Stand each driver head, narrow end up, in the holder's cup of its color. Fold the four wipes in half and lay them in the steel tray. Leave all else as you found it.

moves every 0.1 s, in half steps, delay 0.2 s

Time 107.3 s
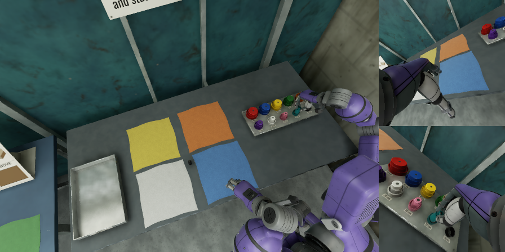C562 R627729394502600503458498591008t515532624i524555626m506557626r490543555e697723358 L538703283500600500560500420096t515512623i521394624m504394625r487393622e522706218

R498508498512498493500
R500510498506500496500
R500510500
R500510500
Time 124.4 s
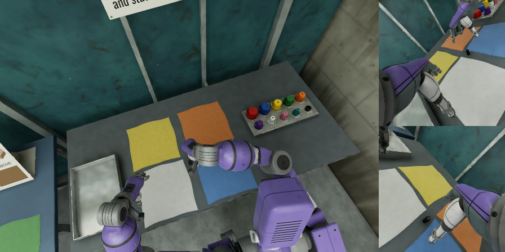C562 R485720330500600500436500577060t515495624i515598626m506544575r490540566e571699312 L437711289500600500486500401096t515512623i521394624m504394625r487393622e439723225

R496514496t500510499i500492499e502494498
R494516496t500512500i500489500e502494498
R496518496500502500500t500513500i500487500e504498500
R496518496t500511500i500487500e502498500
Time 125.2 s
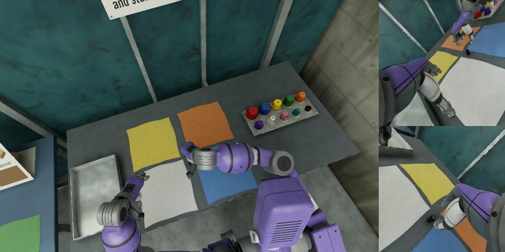C562 R484727328500600500437500578026t515518624i515576625m506544574r490540566e572698312 L437711289500600500486500401096t515512623i521394624m504394625r487393622e439723225

R500516502t500502500i500497500r500500501
R500514500t500501500i500499500m500500501
R500510500t500504500i500496500m500501500
R500508500t500499500i500501500
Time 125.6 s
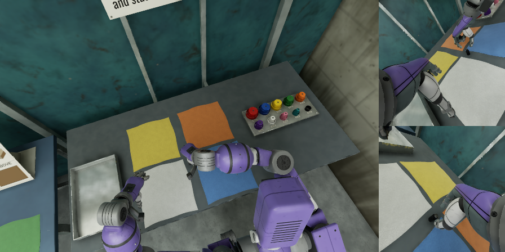C562 R483730328500600500437500578020t515522624i515572625m506543574r490540566e573699313 L437711289500600500486500401096t515512623i521394624m504394625r487393622e439723225

Rt500499500
Ri500502500
hold
hold
hold
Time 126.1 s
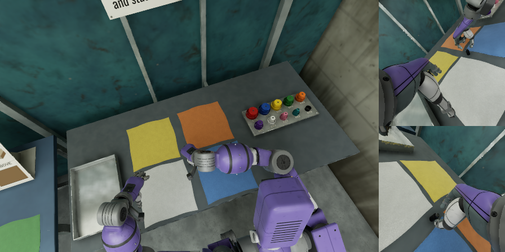C562 R483731328500600500437500578022t515521624i515573625m506544574r490540566e573700313 L437711289500600500486500401096t515512623i521394624m504394625r487393622e439723225

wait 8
R500506500
R500512500
R500520500
R498524500
R498526500
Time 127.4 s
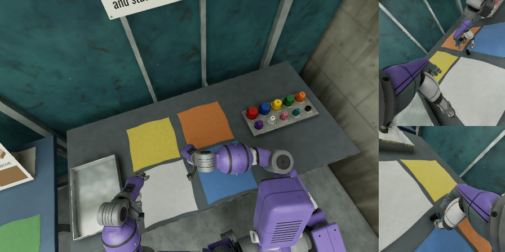C562 R483733328500600500437500578022t515521624i515573625m506544574r490540566e573701314 L437711289500600500486500401096t515512623i521394624m504394625r487393622e439723225

R500526500
R500522500
R500514500
R498508500
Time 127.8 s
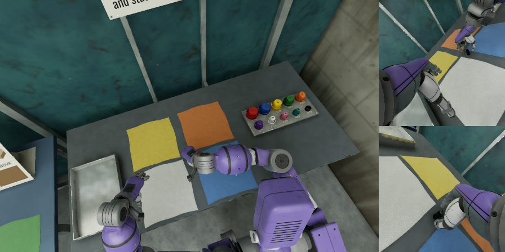C562 R483738328500600500437500578022t515521624i515573625m506544574r490540566e573703315 L437711289500600500486500401096t515512623i521394624m504394625r487393622e439723225

hold
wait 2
Rt500505500i500496500
hold
Ri500496500
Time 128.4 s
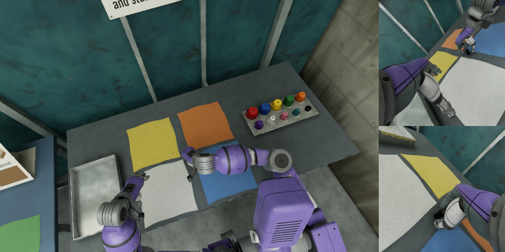C562 R483739328500600500437500578022t515521624i515573625m506544574r490540566e573703316 L437711289500600500486500401096t515512623i521394624m504394625r487393622e439723225

Rt500504500i500496500
Rt500503500i500496500
Rt500503500i500496500
Rt500503500i500496500
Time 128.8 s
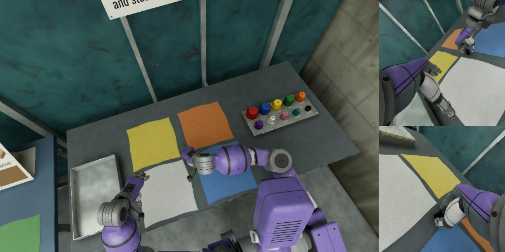C562 R483739328500600500437500578014t515527624i515568625m506544574r490540566e573703316 L437711289500600500486500401096t515512623i521394624m504394625r487393622e439723225

Rt500504500i500496500
Ri500496500
Rt500504500i500496500
Rt499504500i500495500
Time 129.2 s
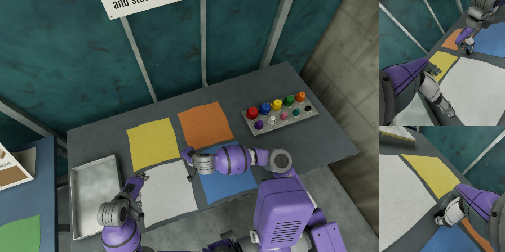C562 R483739328500600500437500578008t515531624i516563625m506544574r490540566e573703316 L437711289500600500486500401096t515512623i521394624m504394625r487393622e439723225

Rt500502499i500498499
Rt500506498i501493498m500500498r500500498
Rt501511496i502489496m500500497r500500497
Rt501512496i502488496
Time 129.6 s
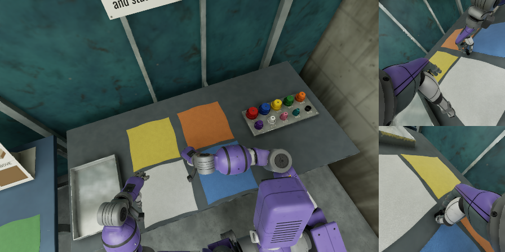C562 R483739328500600500437500578006t515532624i515561626m506544574r490540566e573703316 L437711289500600500486500401096t515512623i521394624m504394625r487393622e439723225

Rt501513496m500500497r500500497
Rt501512497i502488496m500500497r500500497
Rm500500497
Rm500500497r500500497
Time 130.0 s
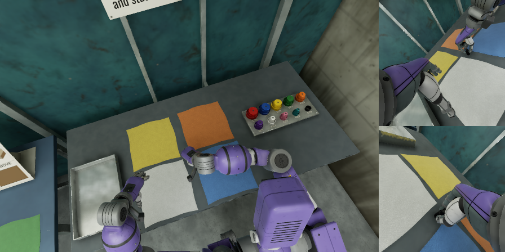C562 R483740328500600500437500578004t515533624i516560625m506544570r490540562e573703316 L437711289500600500486500401096t515512623i521394624m504394625r487393622e439723225

R500492500
R500480500m500500497r500501497
R500464500
R502448500
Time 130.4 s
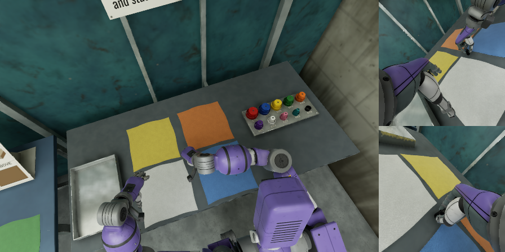C562 R483738328500600500437500578004t515533624i516560625m507544567r490540559e573703315 L437711289500600500486500401096t515512623i521394624m504394625r487393622e439723225

R512436505t502512496m500500497r500501498
R529428512
R552440523500504500500
R568462529500512500500e552492521
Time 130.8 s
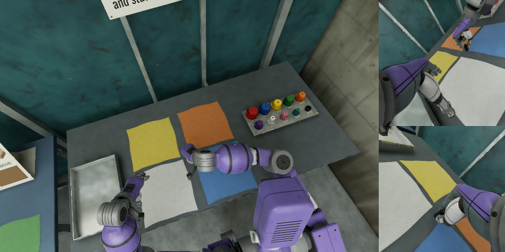C562 R485727329500600500437500578004t515533624i516560625m507544564r490542557e574698313 L437711289500600500486500401096t515512623i521394624m504394625r487393622e439723225

R579486535498518500500e555520536
R585498538498518500500e561532542
R587500540500516500500
R589500540500516500500
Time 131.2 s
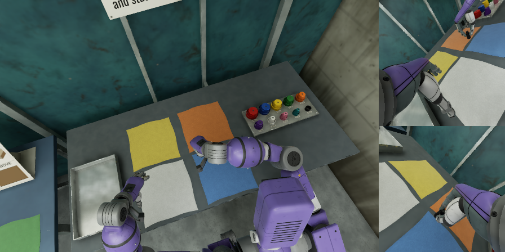C562 R499721335499600500444500583004t515533624i516560625m507544563r490542556e586699319 L437711289500600500486500401096t515512623i521394624m504394625r487393622e439723225

R591500538500516498500
R589500538500514498500
R587500538500514498500
R589500538500516500500
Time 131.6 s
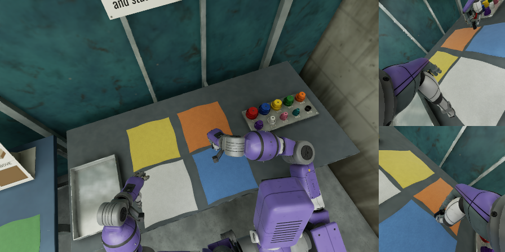C562 R517721343499600500454500589004t515533624i516560625m507544563r490542556e601701324 L437711289500600500486500401096t515512623i521394624m504394625r487393622e439723225

R589500538500516500500
R589500538498514500500
R589500540498514498500
R589500540500514498500
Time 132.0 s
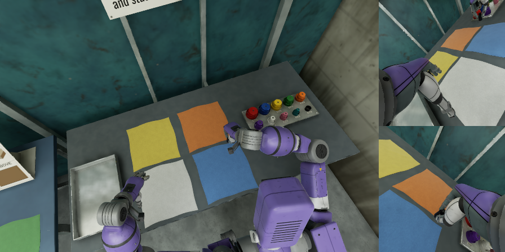C562 R536721351499600500464499593004t515533624i516560625m507544563r490542556e616704325 L437711289500600500486500401096t515512623i521394624m504394625r487393622e439723225

R587500538500516498500
R589500538500516500500
R589500538500514500500
R587500538500514500500
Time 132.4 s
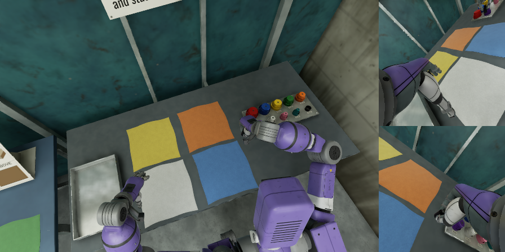C562 R554721359500600500474500597004t515533624i516560625m507544563r490542556e629707323 L437711289500600500486500401096t515512623i521394624m504394625r487393622e439723225

R589500538500516500500
R587498538500516500500
R591498540500516498500
R587500538500514498500e543504479
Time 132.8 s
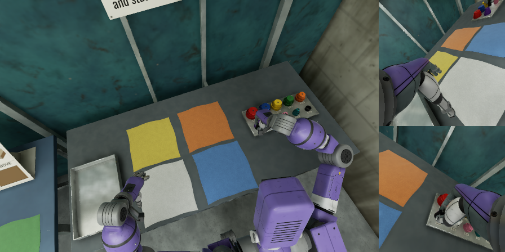C562 R573721367499600500484500599004t515533624i516560625m507544563r490542556e640710320 L437711289500600500486500401096t515512623i521394624m504394625r487393622e439723225

R587500538500514500500e541506479
R589498540500516500500
R589500540500516500500
R587500538502514500500
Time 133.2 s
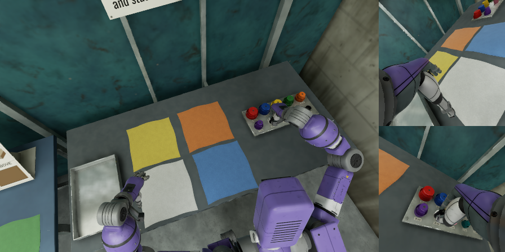C562 R591721375499600499495500600004t515533624i516560625m507544563r490542556e648712317 L437711289500600500486500401096t515512623i521394624m504394625r487393622e439723225

R591500538502514500500
R591500538500514498500
R589500538500516498500
R587500538500516500500
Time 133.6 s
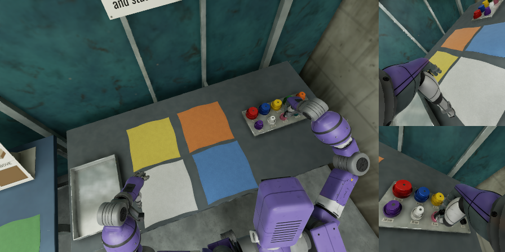C562 R609721383499600500505500600004t515533624i516560625m507544563r490542556e653714314 L437711289500600500486500401096t515512623i521394624m504394625r487393622e439723225

R589500540502516500500
R589500540502514500500
R587502538500514498500
R583504536500516498500
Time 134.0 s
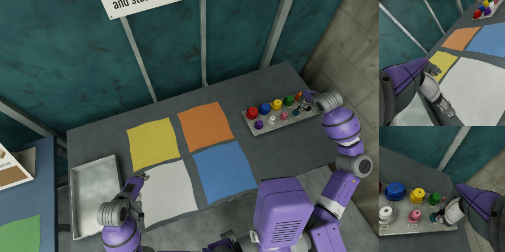C562 R628721391499600500516500599004t515533624i516560625m507544563r490542556e655714313 L437711289500600500486500401096t515512623i521394624m504394625r487393622e439723225

R566518528502514498500
R543538517502508500500
R521548509
R504542504
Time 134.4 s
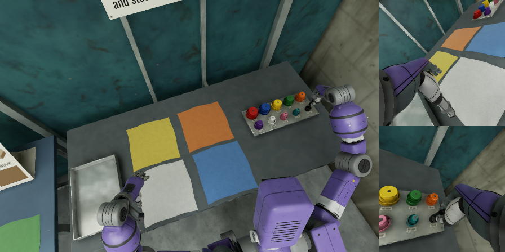C562 R643723398499600500526500597004t515533624i516560625m507544563r490542556e655716313 L437711289500600500486500401096t515512623i521394624m504394625r487393622e439723225

R500528500
R498512500
hold
hold
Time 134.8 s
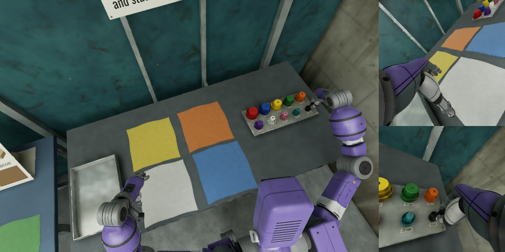C562 R645731398499600500526500597004t515533624i516560625m507544563r490542556e658719312 L437711289500600500486500401096t515512623i521394624m504394625r487393622e439723225

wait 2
R500502500
R498504502
R496508504
R496510506
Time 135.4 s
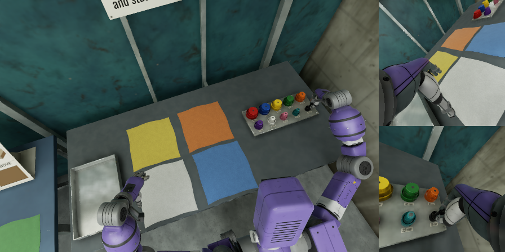C562 R645731399499600500526500597004t515533624i516560625m507544563r490542556e658719312 L437711289500600500486500401096t515512623i521394624m504394625r487393622e439723225

R498510504
R500510502
R500510500
R500510500
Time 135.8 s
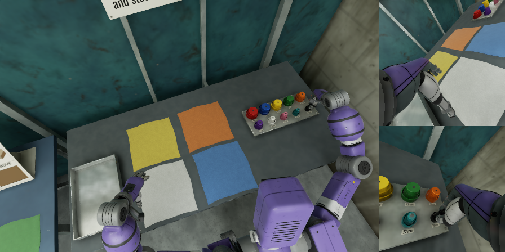C562 R644733399499600500526500597004t515533624i516560625m507544563r490542556e658720312 L437711289500600500486500401096t515512623i521394624m504394625r487393622e439723225

R500510500
R500510500
R500510500
R500510500
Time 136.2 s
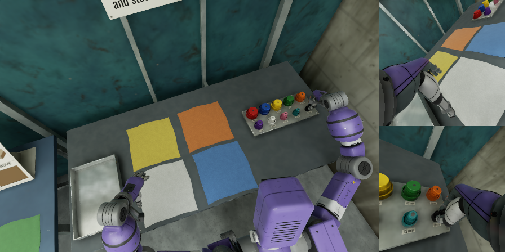C562 R644735399499600500526500597004t515533624i516560625m507544563r490542556e659721312 L437711289500600500486500401096t515512623i521394624m504394625r487393622e439723225

R500508500
R500508500
R500500500
hold
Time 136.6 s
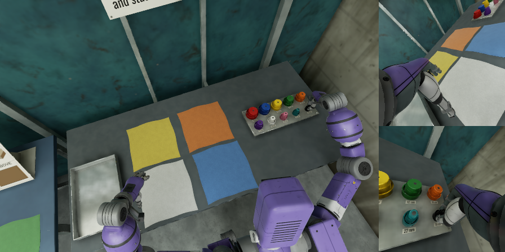C562 R644737399499600501526500597004t515533624i516560625m507544563r490542556e659722312 L437711289500600500486500401096t515512623i521394624m504394625r487393622e439723225

hold
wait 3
Rt502508498i501492498r500501500
Rt500502500i500498500r500501500
Rt500499500i500501500r500499500
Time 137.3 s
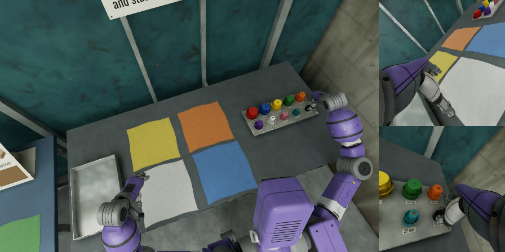C562 R644737399499600500526500597004t516533624i516560625m507544563r490542556e659722312 L437711289500600500486500401096t515512623i521394624m504394625r487393622e439723225

Rt500499500i500501500r500499500
Rt500498500i500502500
Rt500498500i500503500
Rt500493500i500508500m500500502r500499502
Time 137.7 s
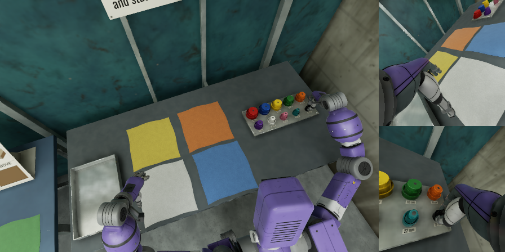C562 R644737399499600500526500597007t516531624i516562626m507544563r490542556e659722312 L437711289500600500486500401096t515512623i521394624m504394625r487393622e439723225

Rt500492500i500509500m500497504r500499505
Ri499506500m500499509r500498506
Rm500499507r500499506
Rm500501506r500500505
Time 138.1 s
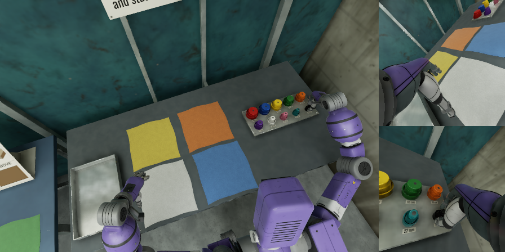C562 R644737399499600500526500597018t515523624i516571626m507542567r490540560e659722312 L437711289500600500486500401096t515512623i521394624m504394625r487393622e439723225

Rr500500504
hold
Rm499501502
hold
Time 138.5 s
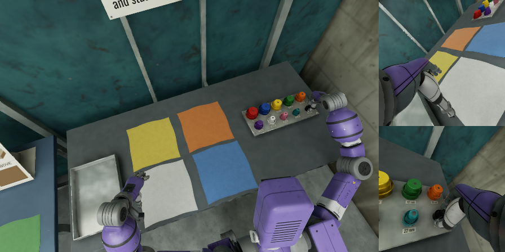C562 R644737399499600500526500597020t515522624i515571626m506543574r490540566e659722312 L437711289500600500486500401096t515512623i521394624m504394625r487393622e439723225

hold
R500490498
R500478498
R500462500
R500452498
R495440490500498500500
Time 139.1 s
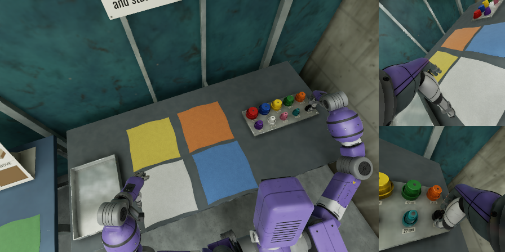C562 R644734399499600500526500597020t515522624i515571626m506544574r490540566e658720312 L437711289500600500486500401096t515512623i521394624m504394625r487393622e439723225

R490434477500496500500
R483438461500490500500
R477448449500486498500
R476456443500486498500
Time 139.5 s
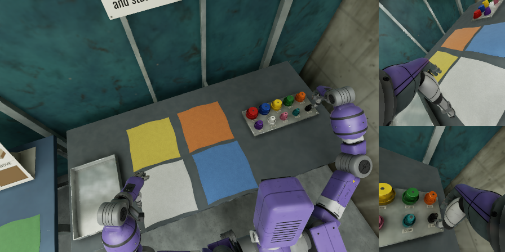C562 R643721396499600500524500597020t515522624i515571626m506544574r490540566e656714312 L437711289500600500486500401096t515512623i521394624m504394625r487393622e439723225

R476458443498486500500
R478464447498488500500e506498496
R481470457498490500500e502500498
R486478469500492500500e504496496
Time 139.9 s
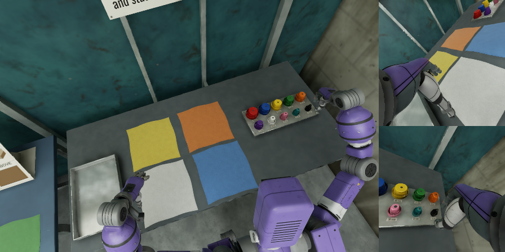C562 R638712385500600500514500599020t515522624i515571626m506544574r490540566e658713310 L437711289500600500486500401096t515512623i521394624m504394625r487393622e439723225

R490484477500494500500
R495492488
R498498496
hold
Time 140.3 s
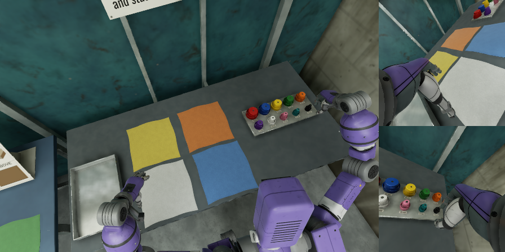C562 R635708378500600500509500600020t515522624i515571626m506544574r490540566e659712309 L437711289500600500486500401096t515512623i521394624m504394625r487393622e439723225

hold
hold
R496500502500498502500
R484500503500498504500
R466500504503496508500
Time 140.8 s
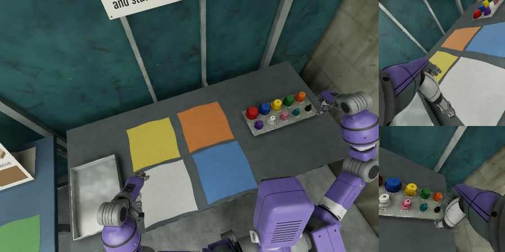C562 R635707378500600500509500600020t515522624i515571626m506544574r490540566e659712309 L437711289500600500486500401096t515512623i521394624m504394625r487393622e439723225

R448498506503492514500
R430498507503490518500e490498507
R410496504504488524500e488494507
R390496497502484530500e485496511
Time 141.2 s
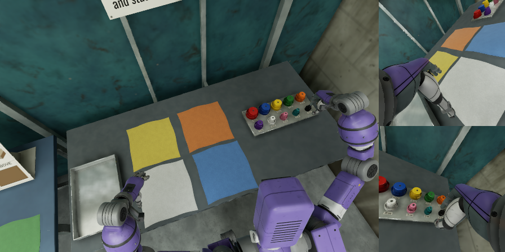C562 R627707379493600501504499600020t515522624i515571626m506544574r490540566e657712310 L437711289500600500486500401096t515512623i521394624m504394625r487393622e439723225

R375494490498482536500e481500515
R358494480495480542500e479502517
R347492464487480547500e477502518
R336490447479478552500e473502520
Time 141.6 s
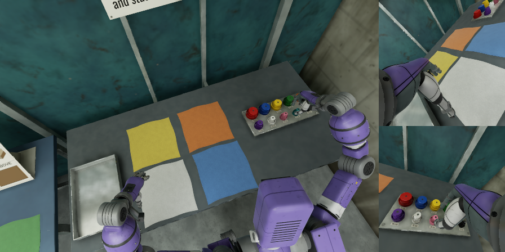C562 R602706378471596500493498600020t515522624i515571626m506544574r490540566e653712313 L437711289500600500486500401096t515512623i521394624m504394625r487393622e439723225

R331486429470478556500e471500520
R331480409458478559500e467504522
R334474391444478560500e464508525
R341466374430476561500e462508525
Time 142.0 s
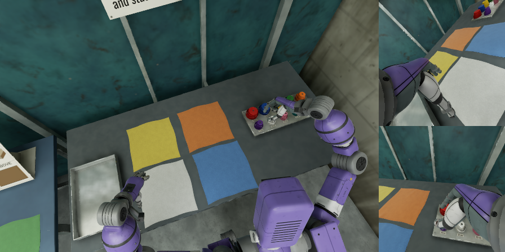C562 R567703366440577479477509597020t516522624i515571626m506544574r490540566e647712317 L437711289500600500486500401096t515512623i521394624m504394625r487393622e439723225

R361460367417478554500e461508523
R374452358401478549500e459512523
R394446363388478538500e455512523
R411444376378478526500e453518523
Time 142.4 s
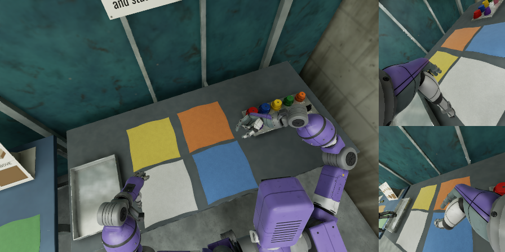C562 R535694338425527440453542577020t516522624i515571626m506544574r490540566e639713322 L437711289500600500486500401096t515512623i521394624m504394625r487393622e439723225

R424444389367478515500e451518519
R434452406358478502500e451520521
R437464422351476488500e445520520
R438482438346474474500e445522518
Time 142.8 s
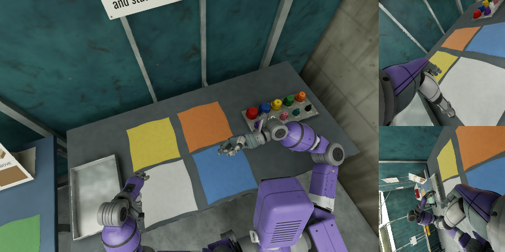C562 R517679313435456438436576513020t516522624i515571626m506544574r490540566e629716326 L437711289500600500486500401096t515512623i521394624m504394625r487393622e439723225

R436504450345472460500e443524516
R435530460344474450500e443528514
R434544476350482446500
R442544500368496449500
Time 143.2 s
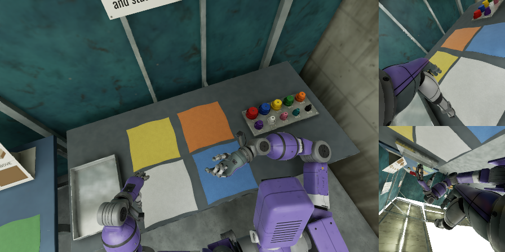C562 R504676303428431494457551426020t516522624i515571626m506544574r490540566e618721330 L437711289500600500486500401096t515512623i521394624m504394625r487393622e439723225

R455542521387510454500
R469542540395522453500
R486536559407530456500e488482497
R503530572417534458500e498478496
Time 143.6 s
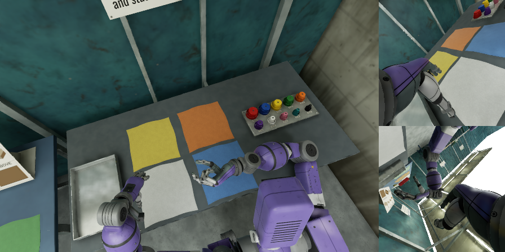C562 R492687306411478540463482409020t516522624i515571626m506544574r490540566e610723331 L437711289500600500486500401096t515512623i521394624m504394625r487393622e439723225

R519528569425534459500e506476496
R532532552433530458500e506472494
R540536531437526456500e504474494
R547536513443520456500e506478496
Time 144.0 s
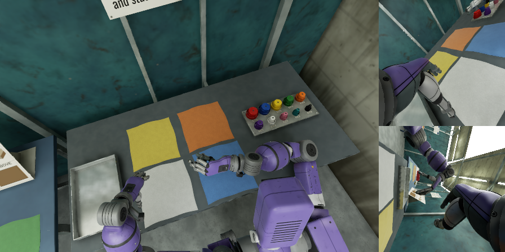C562 R494696320425534556434452442020t516522624i515571626m506544574r490540566e611718330 L437711289500600500486500401096t515512623i521394624m504394625r487393622e439723225

R552536494447516457500e506478496
R557534482451512457500e506478494 Le500498500
R558526472457508459500e505474492
R560522468461504461500e506480494
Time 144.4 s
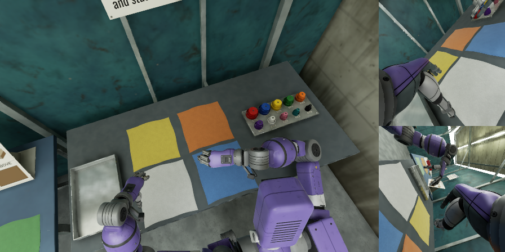C562 R505705321449574543414458471020t516522624i515571626m506544574r490540566e612714329 L437711289500600500486500401096t515512623i521394624m504394625r487393622e439723225

R560514464465500462500e500482494
R562508462469498464500
R558506462474496468500
R552502466478496471500
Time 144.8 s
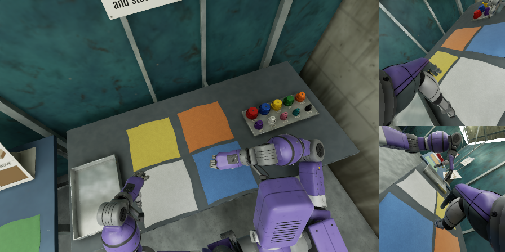C562 R518710313473594521404477482020t516522624i515571626m506544574r490540566e613710327 L437711289500600500486500401096t515512623i521394624m504394625r487393622e439723225

R546500469482496475500
R542498473485496479500
R535498480489496483500
R525498484493496486500
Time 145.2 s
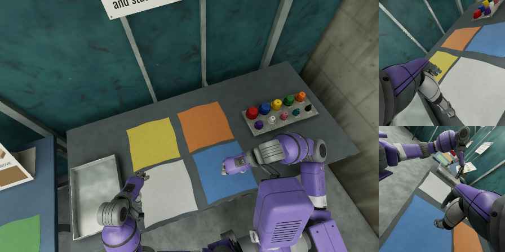C562 R530710305492599506402493481020t516522624i515571626m506544574r490540566e614708327 L437711289500600500486500401096t515512623i521394624m504394625r487393622e439723225

R515498489495496492500
R508498495496498496500
R504500500498500498500
hold
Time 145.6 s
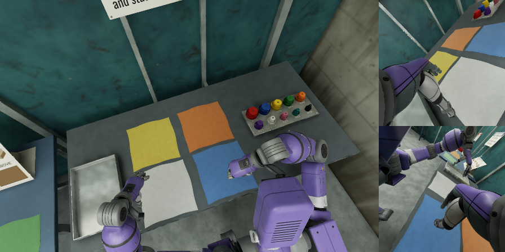C562 R535710302499600501402499479020t516522624i515571626m506544574r490540566e614707326 L437711289500600500486500401096t515512623i521394624m504394625r487393622e439723225

hold
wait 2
Li499500500m500513500r500505501
Li496500500m500539491r500528499
Li495500500m501557468r501560478
